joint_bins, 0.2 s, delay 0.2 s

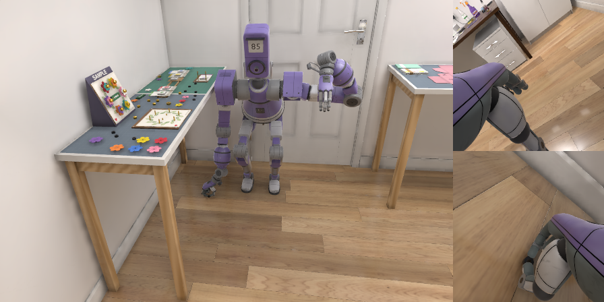R joints 28 9 -9 40 -55 -37 147, 172 -351 6, 0 3 -100, 7 -100 -3, 4, tips 18 33 106, 18 59 108, 6 45 65, -10 42 58. L joints 74 81 34 135 101 -112 44, 399 325 792, 0 0 -100, -100 0 0, 96, tips 15 12 123, 21 -106 124, 4 -106 125, -13 -107 122. Torso joints 24. Base. Camera 1902 165 1346, -86 -18 -48, -18 98 -5

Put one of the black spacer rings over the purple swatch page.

123 129 129 137 133 125 122 0 128 128 128 128 128 128 128 128 128 128 128 128 128 128 128 128 128 128 128 255 128 128 128 128 128 128 128 128 128 128 128 128 128 128 128 128
